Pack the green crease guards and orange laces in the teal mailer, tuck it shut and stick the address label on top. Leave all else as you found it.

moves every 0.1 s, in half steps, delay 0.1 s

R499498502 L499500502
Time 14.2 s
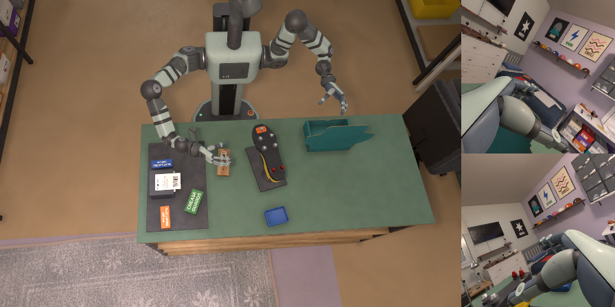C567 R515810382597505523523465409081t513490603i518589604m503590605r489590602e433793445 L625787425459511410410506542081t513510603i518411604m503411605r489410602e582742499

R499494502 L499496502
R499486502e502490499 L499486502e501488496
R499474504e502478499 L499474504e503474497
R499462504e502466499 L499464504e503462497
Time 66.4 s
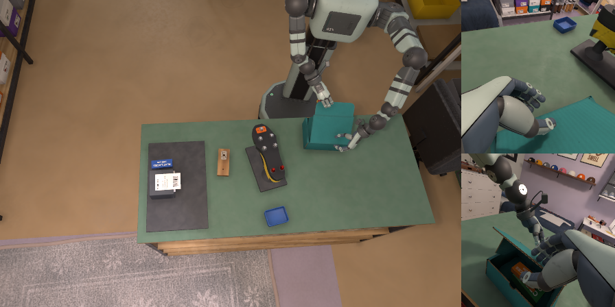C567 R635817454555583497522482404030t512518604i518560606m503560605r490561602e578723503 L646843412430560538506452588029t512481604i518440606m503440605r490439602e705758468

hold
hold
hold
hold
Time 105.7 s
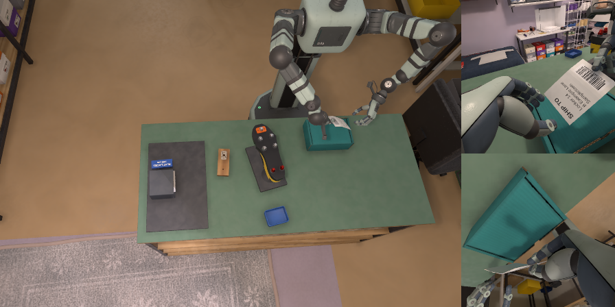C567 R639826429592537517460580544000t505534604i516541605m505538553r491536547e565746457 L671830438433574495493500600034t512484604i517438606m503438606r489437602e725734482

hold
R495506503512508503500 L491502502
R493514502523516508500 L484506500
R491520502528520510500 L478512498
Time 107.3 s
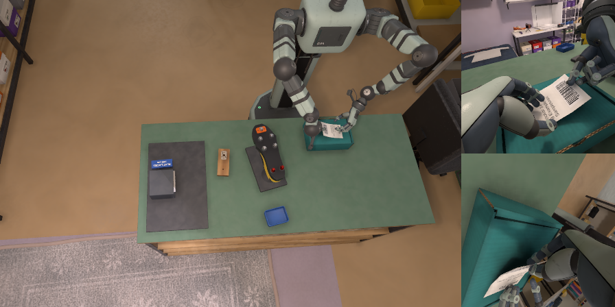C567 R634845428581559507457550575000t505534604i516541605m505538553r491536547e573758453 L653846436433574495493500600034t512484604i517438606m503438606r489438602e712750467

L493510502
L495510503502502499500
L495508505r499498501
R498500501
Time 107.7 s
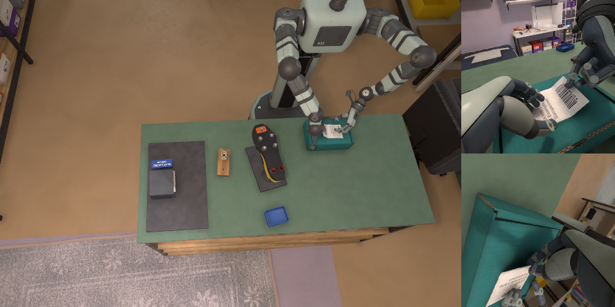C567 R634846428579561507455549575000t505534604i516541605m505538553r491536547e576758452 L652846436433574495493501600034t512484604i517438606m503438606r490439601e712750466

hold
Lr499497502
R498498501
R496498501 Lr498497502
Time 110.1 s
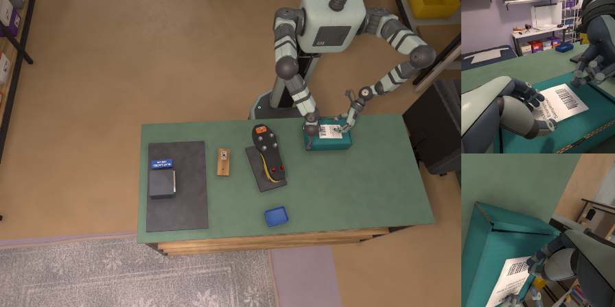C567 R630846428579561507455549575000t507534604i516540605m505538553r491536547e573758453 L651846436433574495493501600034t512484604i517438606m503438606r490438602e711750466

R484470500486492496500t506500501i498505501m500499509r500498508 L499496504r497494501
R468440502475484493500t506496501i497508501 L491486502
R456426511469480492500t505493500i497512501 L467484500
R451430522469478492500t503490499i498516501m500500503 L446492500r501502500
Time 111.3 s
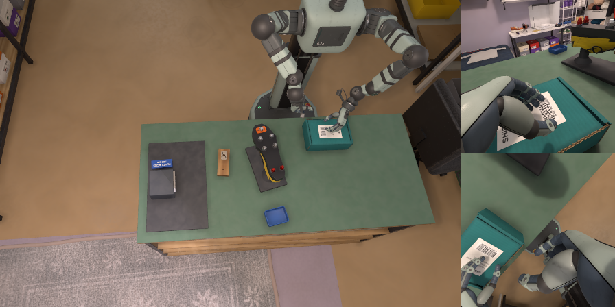C567 R607816439585553505447582523025t512514604i512565605m505536562r491534555e544726477 L639842436433575496494500600034t512484604i517438606m503438606r490437602e700745465

L461508498
R502500501500500500500 L476526498
L487530501
L493524502
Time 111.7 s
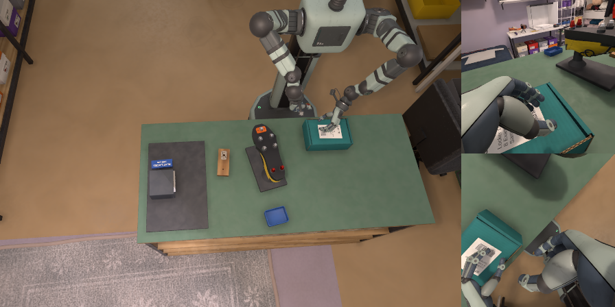C567 R606816439584554505447581523025t512514604i513565605m505536562r491534555e544726477 L631845435434575496494499600034t512484604i517438606m503438606r490437602e694748462

hold
L503504505500500500500r499499500
L511484505
L523460506
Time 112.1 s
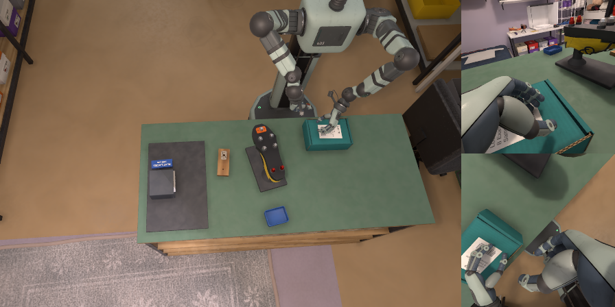C567 R606816439584554505447581523025t512514604i513565605m505536562r491534555e544726477 L631846435433574496494500600034t512484604i517438606m503438606r490437602e694749462

L543440509
L562436514
L577440521
L587448523
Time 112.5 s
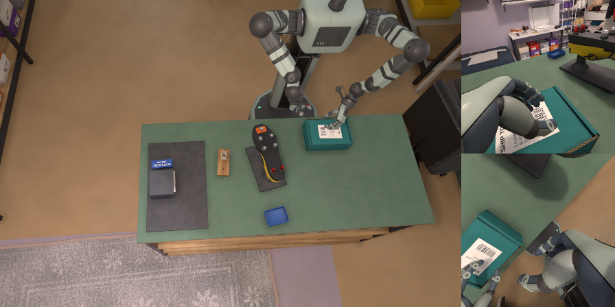C567 R606816439584554505447582523025t512514604i513565605m505536562r491534555e544726477 L641834437433574496493500600034t512484604i517438606m503438606r489437602e706736470

L587454521
L582458520
L572464519
R499498502 L559468518
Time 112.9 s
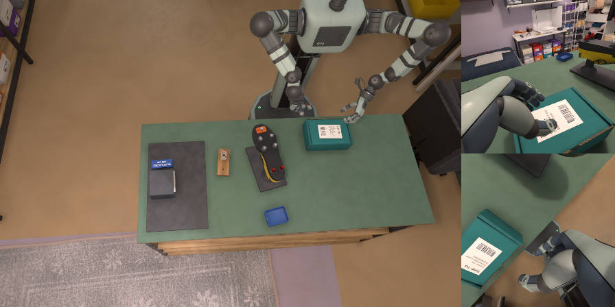C567 R606816439584554505447581523025t512514604i513565605m505536562r491534555e544726477 L659825440433574496493500600034t512484604i517438606m503438606r489437602e722729483

L546474514
L535480509
L519490505
hold
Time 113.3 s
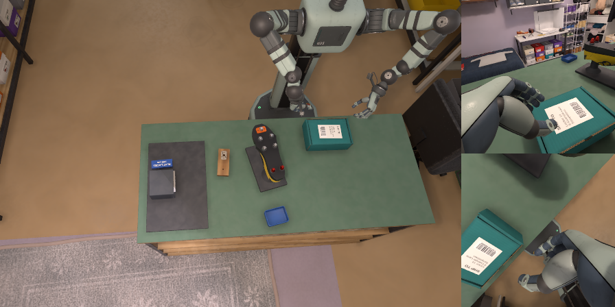C567 R606816439584554505447581523025t512514604i513565605m505536562r491534555e544726477 L668820442433574496494500600034t512484604i517438606m503438606r489437602e727726491

L499500502
hold
hold
hold
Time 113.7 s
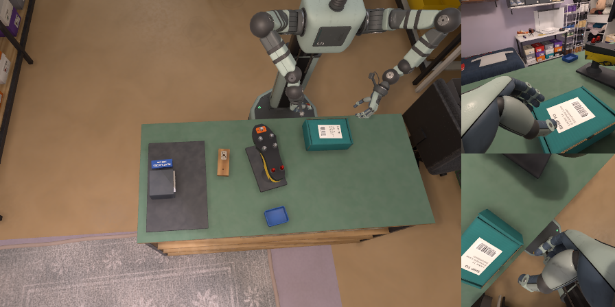C567 R606816439584554505447581523025t512514604i513565605m505536562r491534555e545726477 L668820442433574496494500600034t512484604i517438606m503438606r489437602e727726491

R499498504
hold
R499498504
hold
hold
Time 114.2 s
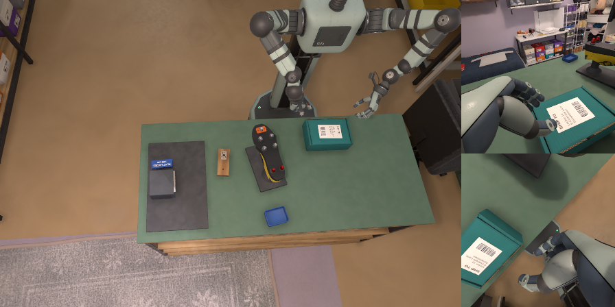C567 R606816439584554505447581523025t512514604i513565605m505536562r491534555e544726477 L668820442433574496494500600034t512484604i517438606m503438606r489437602e727726491

hold
hold
hold
hold
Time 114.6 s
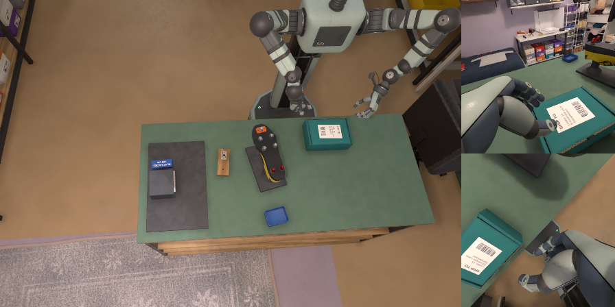C567 R606816439584554505447581523025t512514604i513565605m505536562r491534555e544726477 L668820442433574496494500600034t512484604i517438606m503438606r489437602e727726491

done
